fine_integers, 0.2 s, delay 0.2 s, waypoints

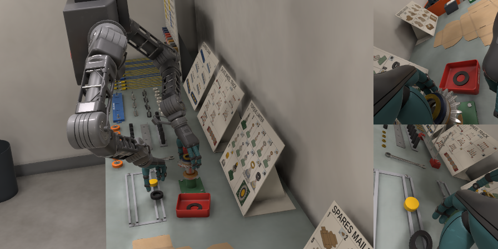R 133 -174 72, 1 -1 -100, 65 76 0, 67, tips 15 6 125, 24 87 125, 7 88 125, -10 40 66. L 272 -142 125, 1 -1 -100, -43 90 -1, 82, tips 15 2 125, 23 -94 125, 6 -96 126, -10 -43 56. Camera 85 -1766 1024, 11 90 -41, 98 -16 -9
13264,-17382,7194,10753,29388,-29,6666,1486,570,12464,2406,8717,12535,655,8755,12523,-980,4028,6588,27153,-14244,12479,-6898,30586,-112,8178,1527,177,12466,2315,-9446,12548,603,-9556,12568,-998,-4295,5556

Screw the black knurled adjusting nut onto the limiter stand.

13328,-17362,7242,10753,29387,-24,6692,1492,578,12466,2405,8715,12533,636,8823,12525,-986,4076,6556,27276,-14272,12282,-7434,29867,12,6690,1787,-4627,11865,2031,-6548,12447,693,-7199,12333,-995,-4257,5590
